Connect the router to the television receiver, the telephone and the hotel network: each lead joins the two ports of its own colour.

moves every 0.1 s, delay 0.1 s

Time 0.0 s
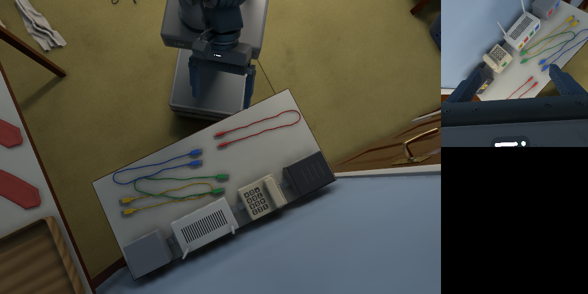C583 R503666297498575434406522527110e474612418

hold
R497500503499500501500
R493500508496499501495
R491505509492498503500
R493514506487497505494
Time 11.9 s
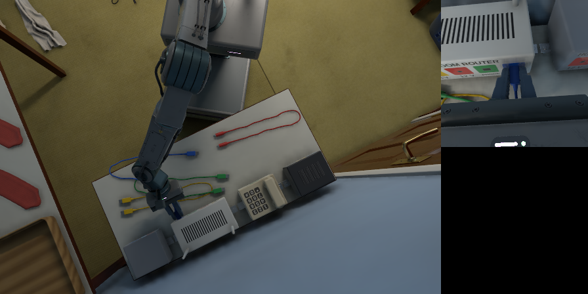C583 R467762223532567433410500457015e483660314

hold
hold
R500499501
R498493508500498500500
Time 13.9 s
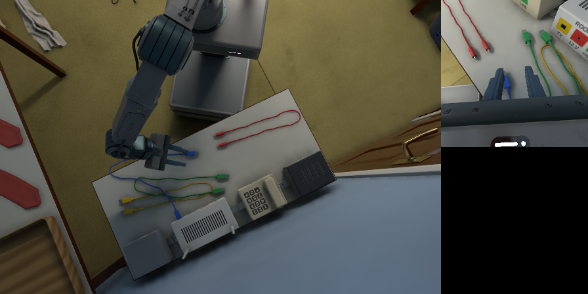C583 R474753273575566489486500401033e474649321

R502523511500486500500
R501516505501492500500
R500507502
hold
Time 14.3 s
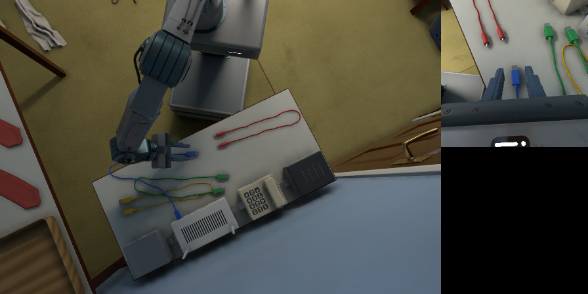C583 R475760277576565503503500400033e472656317

R500500500
hold
R503507500500499500500
R506516500
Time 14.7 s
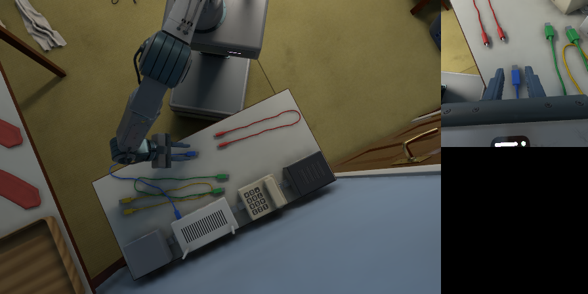C583 R475761277576565503503500400033e472656317

R506520500
R504517499
R501514500
R500511500
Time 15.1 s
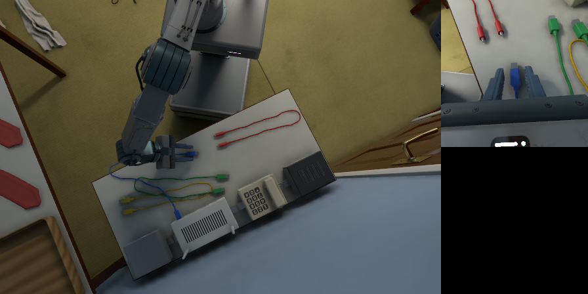C583 R477768277576565503504500400033e472660314

R500507500
hold
hold
R500499500500499501467
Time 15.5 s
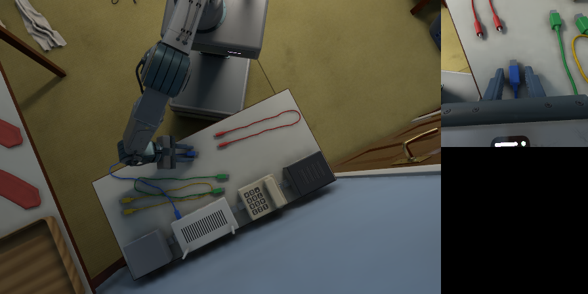C583 R477770277576565503504500400033e472663313

hold
hold
hold
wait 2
R497489498500503500500
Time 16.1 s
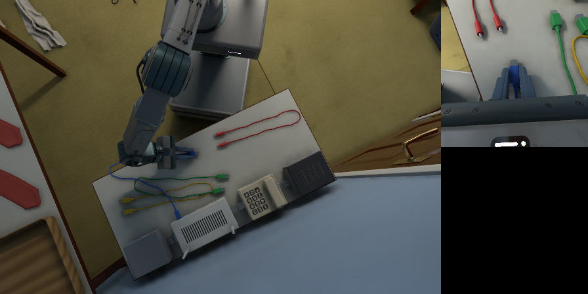C583 R477770277575566504505500400015e472662313

R492478494500506500500
R483471486499511500500e496484509
R477472478499515499500
R472477471500518499500
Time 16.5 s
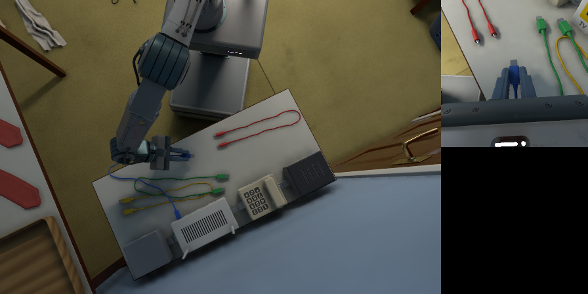C583 R473761273575566495494500400015e471658316

R469483467500519500500
R468489465500519500500
R468493464500519500500
R468496464500519500500
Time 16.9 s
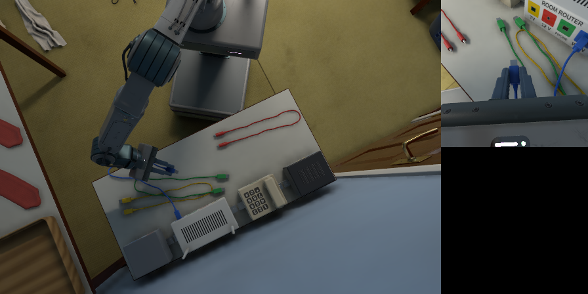C583 R460755260572565476468501405015e466656318

R468497463499519501500
R469499463499519501500
R469502462499519501500
R470503462500519500500
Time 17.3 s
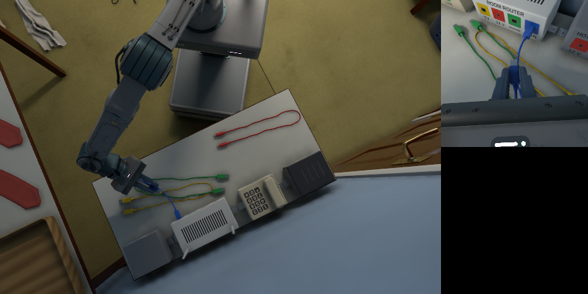C583 R446754245562566458444500417015e461660317

R471505461500519500500
R471506461499519501500
R472508461499519501500
R474510460500519500500
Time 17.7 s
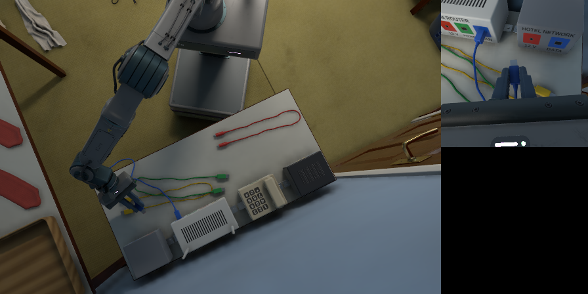C583 R434756229549566443424500435015e458668314

R478512460500518500500
R486513466499515501500
R494512474499511501500
R499507485
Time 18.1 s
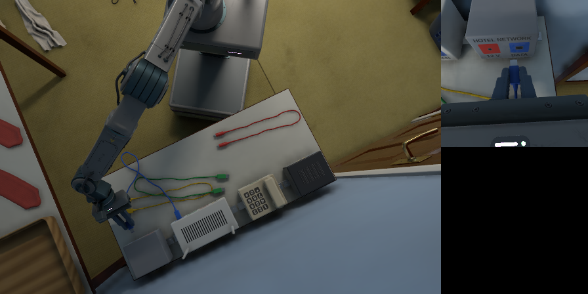C583 R426761214535566433411500454015e456678311

hold
hold
hold
R502500496500501500500
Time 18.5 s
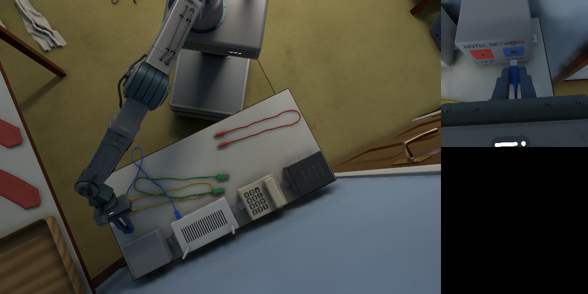C583 R426762211532566432410500457015e456681310

R503500492
R504500491
R504500491
R503500492
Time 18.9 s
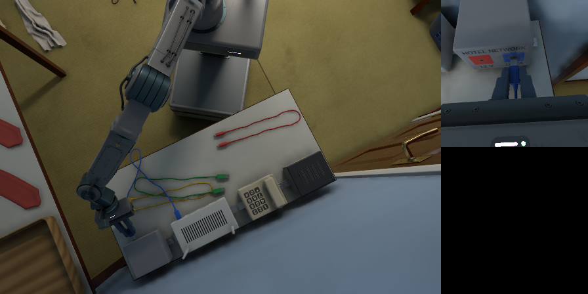C583 R427762208532566432409500458015e457683310

R504500492
R504501492
R505501490
R505501489
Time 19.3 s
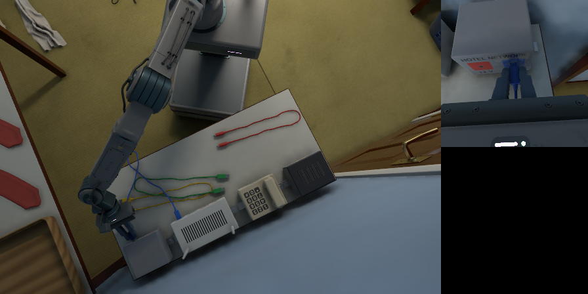C583 R428762206532566432409500458015e457685309

R506501488
R506502488
hold
R503501494
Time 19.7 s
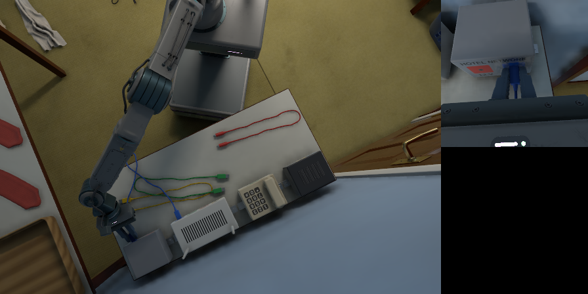C583 R428762205532566432410500457015e457687309

R502501497
R501501500
R500501502
R499500502
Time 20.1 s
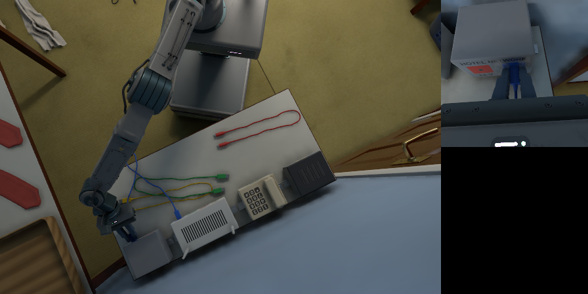C583 R429762205532566432409500458015e457686309

R499500502
hold
R499500502
R499500502500500500515
